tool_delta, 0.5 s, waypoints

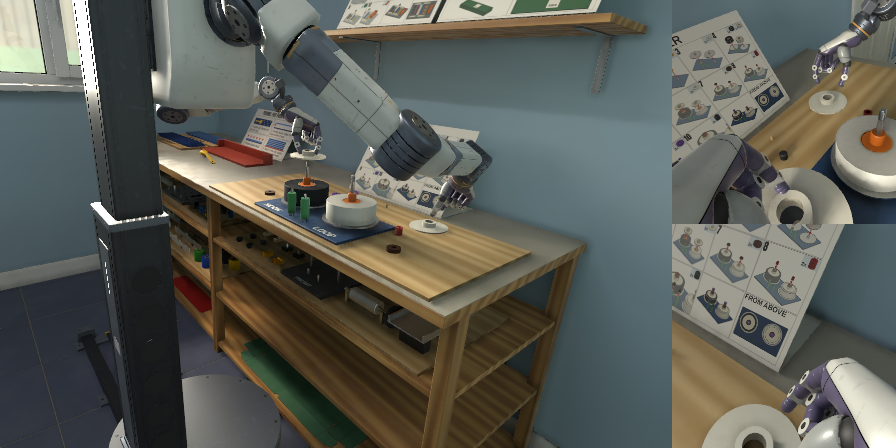R 308 339 1129, -36 90 25, 57 0 82, 34, tips 15 13 124, 15 80 125, 6 43 74, -10 40 66, -21 39 60. L -73 219 1285, 8 90 -43, -98 1 -18, 19, tips 15 -24 124, 15 -70 126, 6 -45 63, -10 -42 56, -22 -41 51. Base. Camera 1208, 2 33 94, 100 -5 0

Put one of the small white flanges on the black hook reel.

R500500500500500499499t500501500i500500500m500500500r500500499l500500500 L498501509500501500485t501494499i501507498m500501502r500499500l500500501 B500500500
